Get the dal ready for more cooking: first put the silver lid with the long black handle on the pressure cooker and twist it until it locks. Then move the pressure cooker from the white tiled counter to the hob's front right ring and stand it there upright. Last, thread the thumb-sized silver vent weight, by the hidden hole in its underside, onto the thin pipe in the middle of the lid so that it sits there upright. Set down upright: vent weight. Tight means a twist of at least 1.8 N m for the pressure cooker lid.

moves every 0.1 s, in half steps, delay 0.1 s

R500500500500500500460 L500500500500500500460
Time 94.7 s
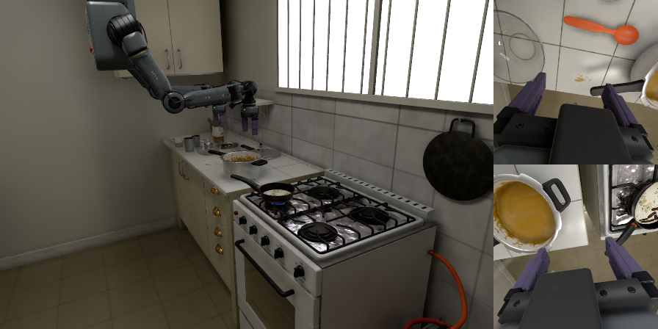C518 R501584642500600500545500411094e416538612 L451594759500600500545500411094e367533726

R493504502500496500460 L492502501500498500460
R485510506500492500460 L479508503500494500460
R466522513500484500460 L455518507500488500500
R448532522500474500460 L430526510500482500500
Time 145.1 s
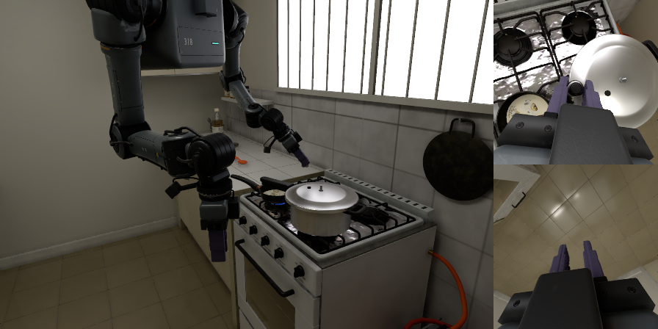C518 R483595390500600499497499400026e422546459 L555596545560580498497500400027e482516618

B518466493
B516470493
B514474494
B512478495
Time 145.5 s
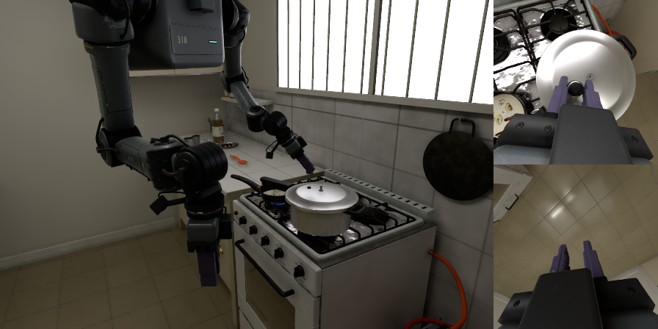C518 R481595373500600499494499400026e421546442 L556596526560580497495500400027e485516600

B509481496
B507485496
B505490497
B503495499
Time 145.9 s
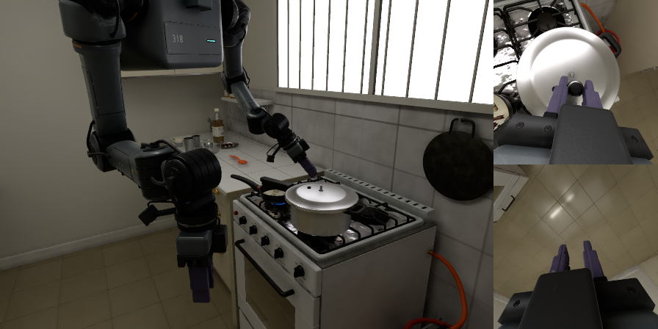C518 R479595364500600499493499400026e420546433 L557596516560580496494500400027e487516590

hold
hold
hold
hold
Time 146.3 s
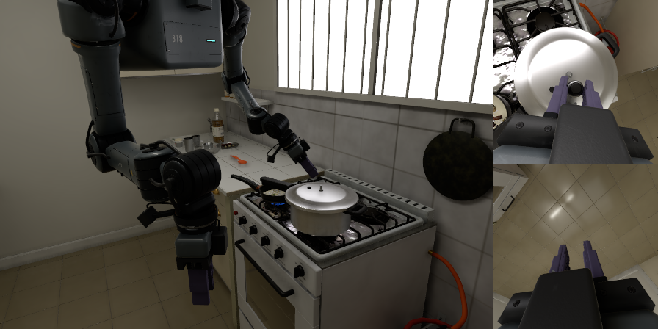C518 R479595363500600499493499400026e420546432 L557596515560580496493500400027e487516588

L504504501
L510508503
L516512506
L523516506
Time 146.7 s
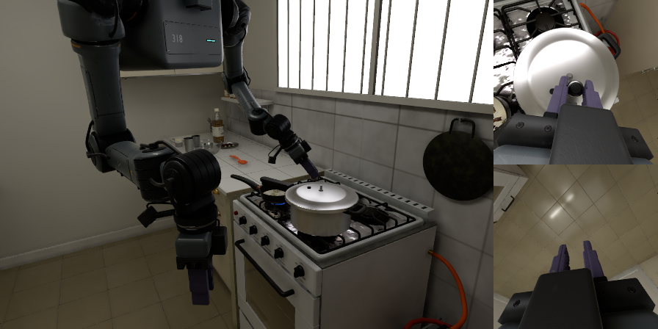C518 R479595363500600499493499400026e420546432 L558597516560580496493500400027e487516588

L526520509
L525520507
L519514505
L510508503
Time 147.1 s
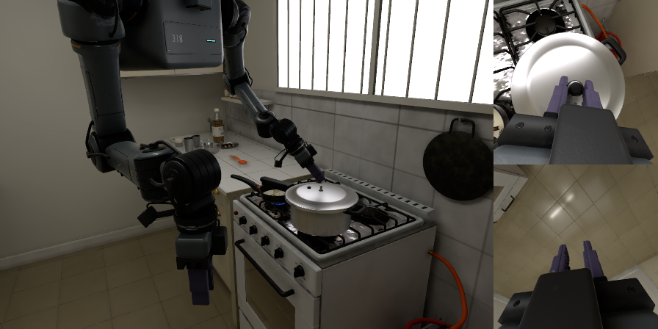C518 R479595363500600499493499400026e420546431 L564602518560580496493500400027e489517587

L504504501
hold
hold
hold
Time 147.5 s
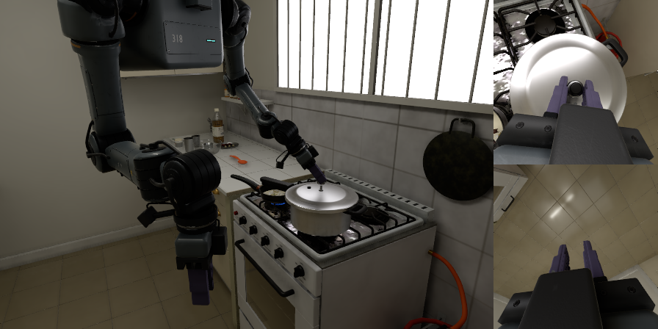C518 R479595363500600499493499400026e420546431 L565602518560580496493500400027e490518587

L502500501
L502504501
L502508501
L500508500
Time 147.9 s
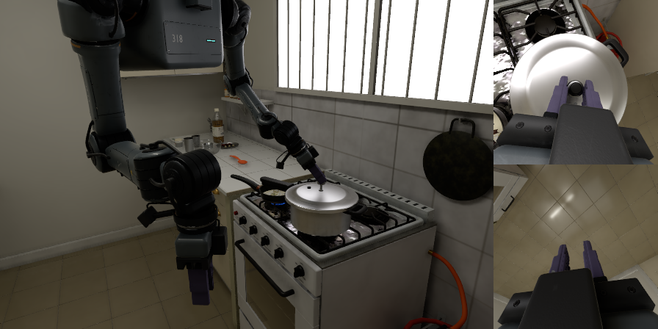C518 R479595363500600499493499400026e420546431 L565603518560580496493500400027e490518587

L500508500
L500510500
L499510502
L499510502
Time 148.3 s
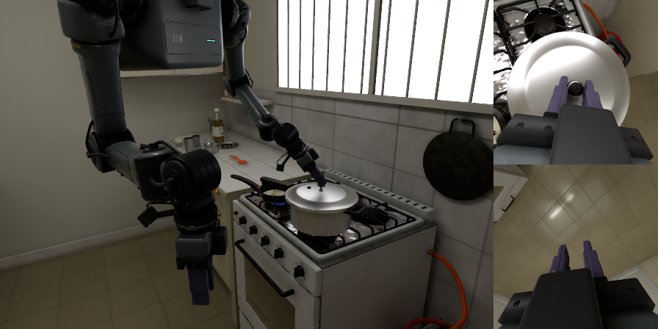C518 R479595363500600499493499400026e420546431 L565605518560580496493500400027e489519586

L500510500
L500510497
L498510499
L500510500
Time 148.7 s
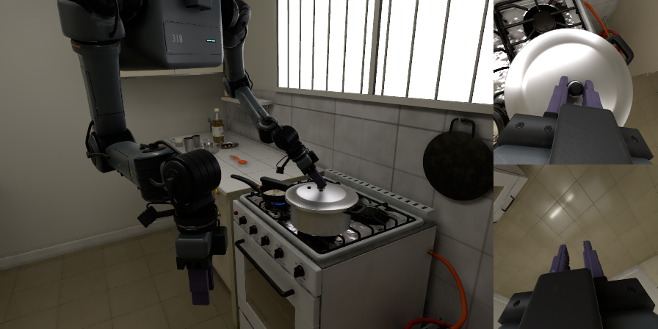C518 R479595363500600499493499400026e420546431 L565608518560580496493500400027e489520585

L502508501
hold
L500500500
hold
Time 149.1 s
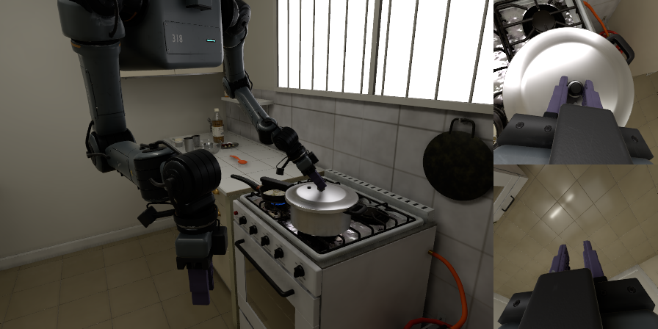C518 R479595363500600499493499400026e420546431 L565608518560580496493499400027e489520585

hold
hold
hold
hold
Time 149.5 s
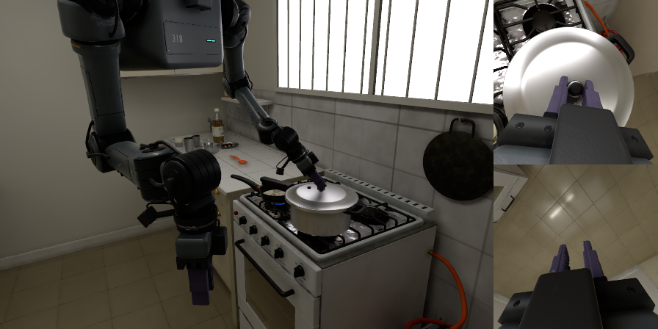C518 R479595363500600499493499400026e420546431 L565608518560580496493500400027e489520585

L500500503500500500518
hold
hold
hold
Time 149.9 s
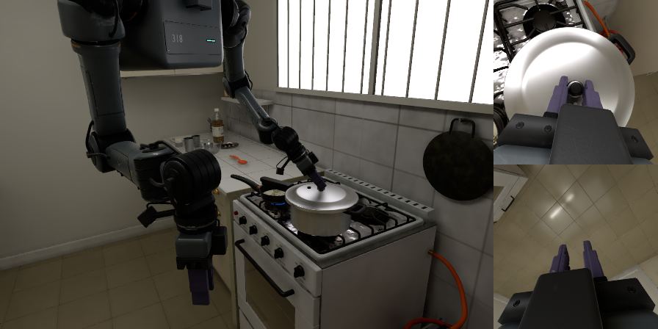C518 R479595363500600499493499400026e420546431 L565608518560580496493500400027e489520585

hold
hold
hold
hold
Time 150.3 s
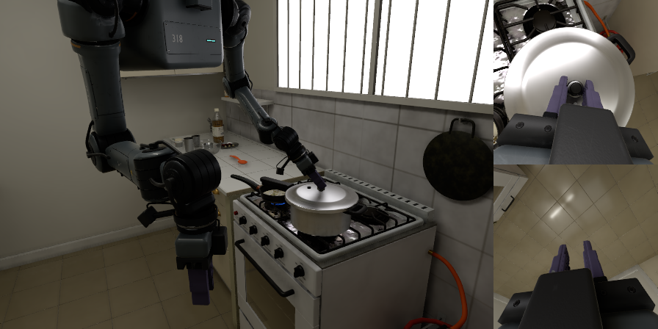C518 R479595363500600499493499400026e420546431 L565608518560580496493500400036e489520585

hold
hold
L498496499
L497490500
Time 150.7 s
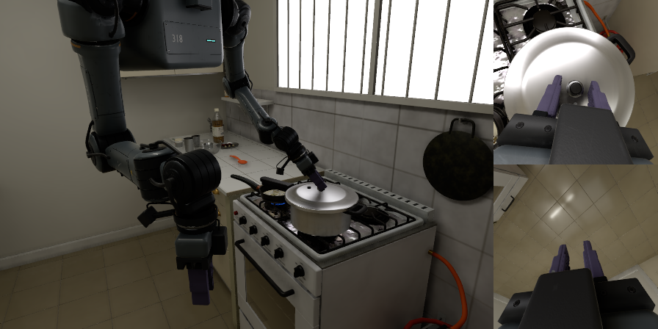C518 R479595363500600499493499400026e420546431 L565608518560580496493500400045e489520585

L494482501
L489470501
L477460502
L465452502
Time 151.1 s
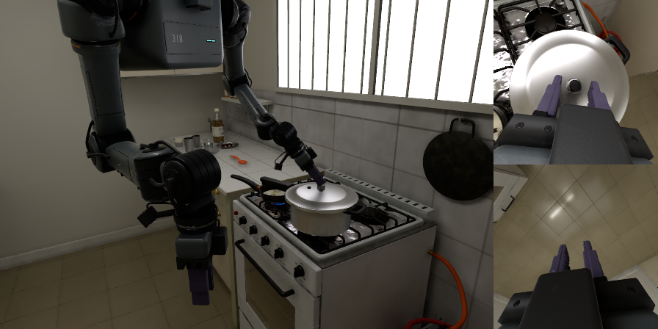C518 R479595363500600499493499400026e420546431 L562601518560580496493500400045e488517588

L456450503
L452454505
L458462504
L470476502
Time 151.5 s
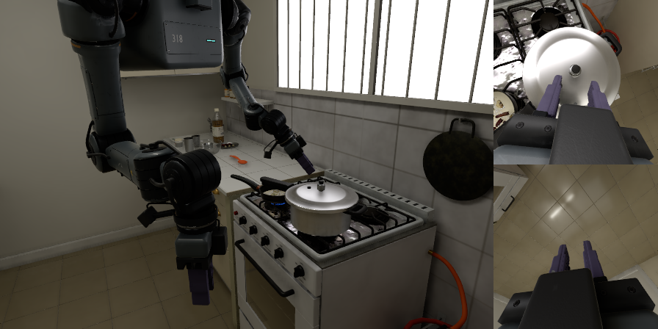C518 R479595363500600499493499400026e420546432 L553592519560580496493499400045e485512592

L484488500
L494494501
hold
hold
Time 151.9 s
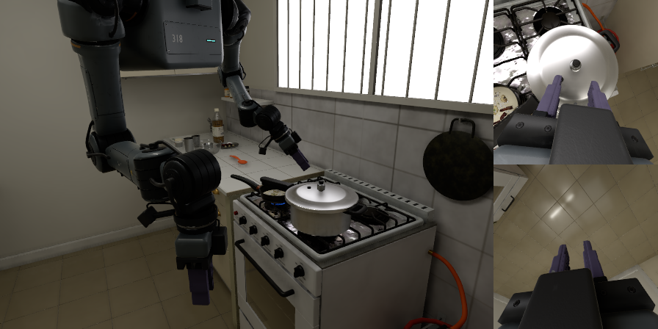C518 R479595363500600499493499400026e420546431 L550589519560580496493500400045e483510593

hold
hold
hold
hold
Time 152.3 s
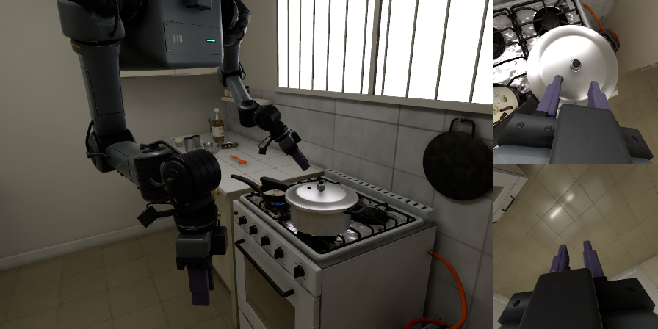C518 R479595363500600499493499400026e420546431 L550589519560580496493500400045e483510592

hold
hold
hold
hold
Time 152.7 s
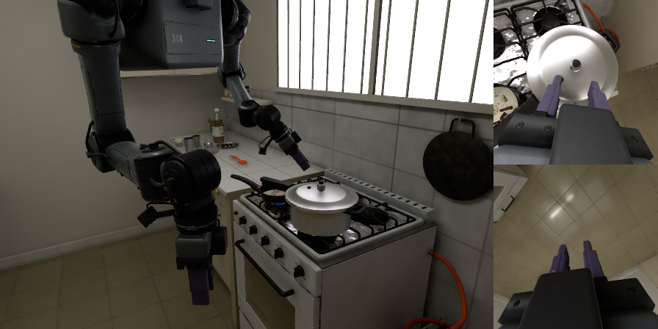C518 R479595363500600499493499400026e420546431 L550589519560580496493500400045e483510592

hold
hold
hold
hold
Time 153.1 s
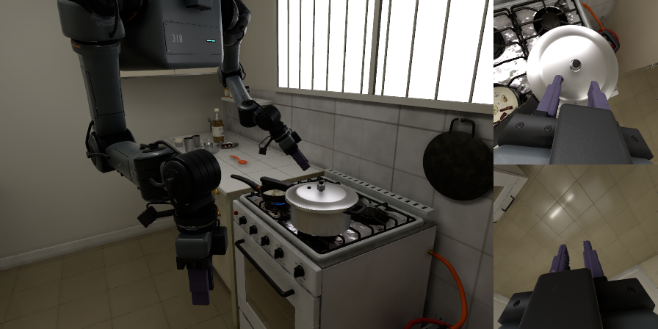C518 R479595363500600499493499400026e420546431 L550589519560580496493500400045e483510592

hold
hold
hold
hold
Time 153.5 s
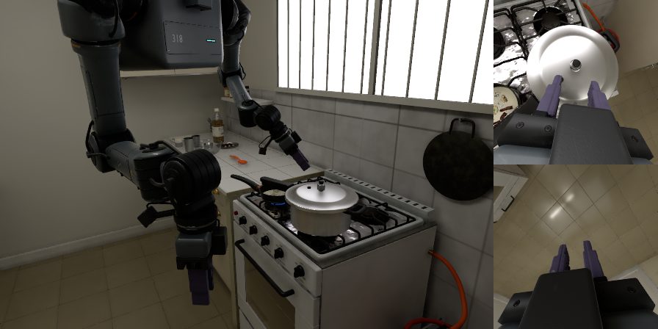C518 R479595363500600499493499400026e420546431 L550589519560580496493500400045e483510592

done
